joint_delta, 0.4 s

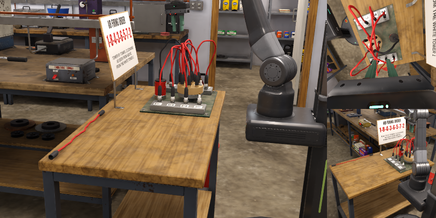R joints 26 35 54 -1 96 -105, 525 -302 354, -8 3 -100, 98 -18 -8, 28. Torso joints 498. Base. Camera 190 1677 576, 19 -93 -30, -98 -20 2

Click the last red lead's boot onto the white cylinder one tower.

R348522520416514602500 B500500500
